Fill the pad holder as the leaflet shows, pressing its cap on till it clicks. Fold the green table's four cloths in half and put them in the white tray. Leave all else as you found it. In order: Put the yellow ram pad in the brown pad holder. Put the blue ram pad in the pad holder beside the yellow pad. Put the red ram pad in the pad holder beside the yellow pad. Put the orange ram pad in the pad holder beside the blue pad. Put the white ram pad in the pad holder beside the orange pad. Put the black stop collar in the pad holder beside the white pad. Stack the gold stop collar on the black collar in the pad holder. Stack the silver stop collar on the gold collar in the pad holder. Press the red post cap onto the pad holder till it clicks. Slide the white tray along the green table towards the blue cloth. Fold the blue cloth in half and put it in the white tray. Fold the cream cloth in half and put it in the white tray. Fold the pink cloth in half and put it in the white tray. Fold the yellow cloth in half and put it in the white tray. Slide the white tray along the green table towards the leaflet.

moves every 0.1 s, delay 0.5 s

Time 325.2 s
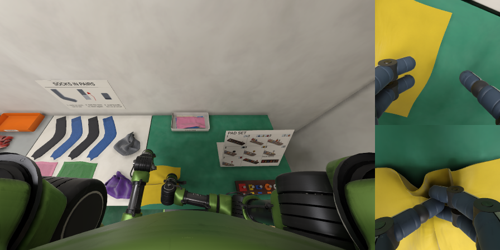C558 R474729279500600499500499400000t500499639i512499643m488503642e557657247 L439710309500600500475500597050t500534646i512468647m488467647e439647207 E500558

R515501499 L505501488500503500500
R519502499 L506501488500503500500
R521502499 L506501488500503501500t500501500i500499500m500499500
R523502499 L506501488500503501500
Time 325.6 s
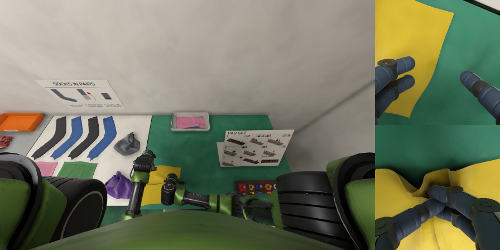C558 R474729279500600499499499400000t500499639i512499643m488502642e557657247 L440710308500600500476500597050t500534646i512467647m488467647e439647206 E500558

R523501500 L506502488500503500500t500501500
R524501500 L505503488499503500500m500499500
R525501500 L506503489500503500500
R523501499 L506502488500503500500
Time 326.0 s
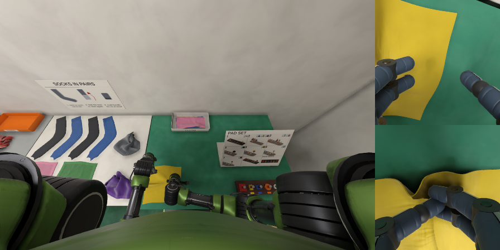C558 R479729279500600499499499400000t500499639i512499643m488502643e561656246 L441711304500600500479500598051t500535646i512466647m488467647e438645202 E500558

R522501499 L506502488500504500500t500501500i500499500m500499500
R519501499 L506503488499504500500
R517501500 L506503489499504500500t500501500
R513501500 L507503489500504500500i500499500m500499500
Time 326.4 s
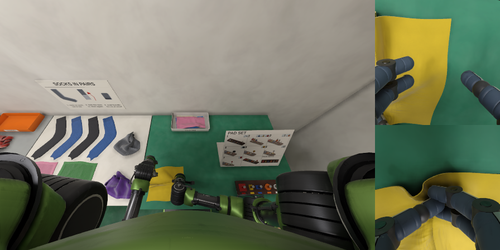C558 R487729279500600499499499400000t500499639i512499643m488502642e568655244 L443711300500600500483500599052t500535646i512466647m488466647e435643199 E500558

R509501500 L507503489500503500500
R505498500 L506503489500503500500
R503494500 L506504489499504500500t500501500i500499500m500499500
R501489500 L507504489499504499500
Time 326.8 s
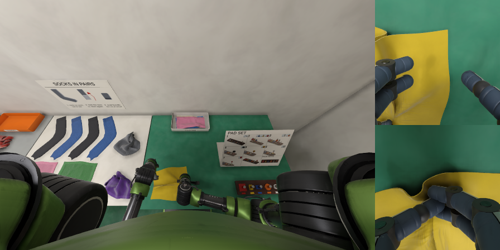C558 R493729279500600499499499400000t500499639i512499643m488502642e574654242 L445712296499600499487501599054t500536646i512465647m488465647e431641196 E500558

R501487500i500485492 L507504489500504500500t500501500i500499500
R500487500t500503498i500497497m500499498 L506503489500504500500
R500489500t500481505i500520503m500519503 L506503489500504500500
R499491500t500467506i500531503m500526504 L506503490
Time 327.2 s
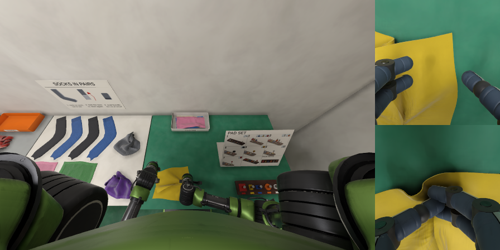C558 R496729279500600499499499400000t500499639i512499643m488502643e577653241 L447713292499600499492501600054t500536646i512465646m488465647e426639194 E500558

R500493500t500469506i500535503m500530504 L506503491499503500500t500501500i500499500m500499500
Rt500478502i500523501m500521502 L504502493
L503502495500502500500
R500499500t500495500
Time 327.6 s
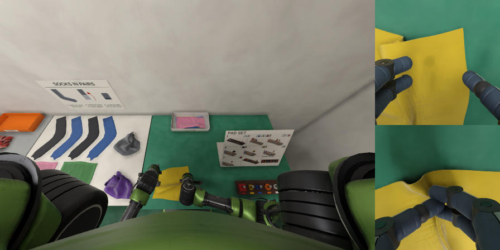C558 R497725279500600499499499400000t500498639i512500644m488504643e578653241 L449715288499600499497501600056t500537646i512464646m488464647e421637193 E500558

hold
hold
hold
R499500500 L499501503500499500500
